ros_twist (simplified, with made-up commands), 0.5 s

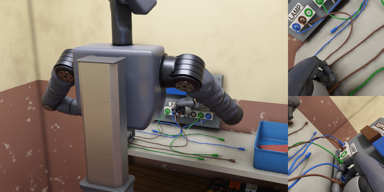R 605 -63 80, 21 33 -92, 6 94 34, 0, tips 17 36 106, 19 56 107, 6 45 62, -10 43 56, -22 42 51. L 367 130 -4, 4 8 -100, -100 8 -3, 8, tips 17 -30 106, 18 -64 107, 6 -43 74, -10 -40 66, -22 -39 59. Base. Camera -971 -456 673, 90 34 -28, 35 -94 -2

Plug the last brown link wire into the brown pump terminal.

right_twist: {linear: {x: 0.016, y: -0.010, z: 0.016}, angular: {x: -0.01, y: -0.12, z: -0.04}}
right_gripper: {position: 0.000}
right_thumb: {thumb_x: 0.000, thumb_y: 0.000, thumb_z: 0.000}
right_index: {index_x: 0.000, index_y: 0.000, index_z: 0.000}
right_middle: {middle_x: 0.000, middle_y: 0.000, middle_z: 0.000}
right_ring: {ring_x: 0.000, ring_y: 0.000, ring_z: 0.000}
right_little: {little_x: 0.000, little_y: 0.000, little_z: 0.000}
left_twist: {linear: {x: 0.000, y: 0.000, z: 0.000}, angular: {x: 0.00, y: 0.00, z: 0.00}}
left_gripper: {position: 0.009}
left_thumb: {thumb_x: 0.000, thumb_y: 0.000, thumb_z: 0.000}
left_index: {index_x: 0.000, index_y: 0.000, index_z: 0.000}
left_middle: {middle_x: 0.000, middle_y: 0.000, middle_z: 0.000}
left_ring: {ring_x: 0.000, ring_y: 0.000, ring_z: 0.000}
left_little: {little_x: 0.000, little_y: 0.000, little_z: 0.000}
cmd_vel: {linear: {x: 0.000, y: 0.000}, angular: {z: 0.000}}
